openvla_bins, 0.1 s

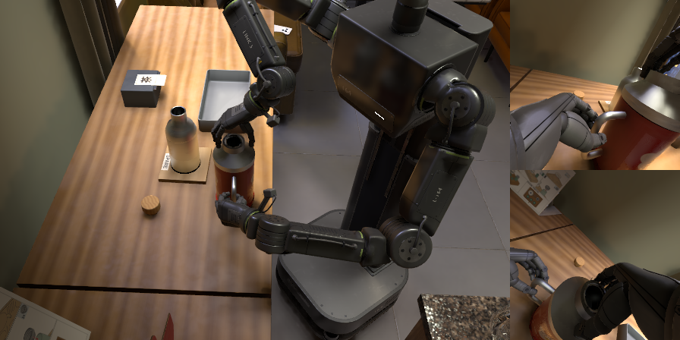R -50 -66 1068, 0 67 74, -100 0 0, 68, tips 13 -1 104, 18 80 105, 3 79 105, -11 79 102, -23 78 91. L -57 68 1087, 1 -31 95, 100 3 0, 12, tips 12 -27 105, 18 -52 105, 3 -51 105, -11 -52 102, -23 -54 91. Base. Camera 964, 2 -67 -74

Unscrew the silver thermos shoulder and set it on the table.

127 128 127 128 155 159 213 128 128 128 128 128 128 128 128 128 128 128 128 128 128 128 128 128 128 128 128 128 37 128 128 128 128 128 128 128 128 128 128 128 128 128 128 128 128 128 128
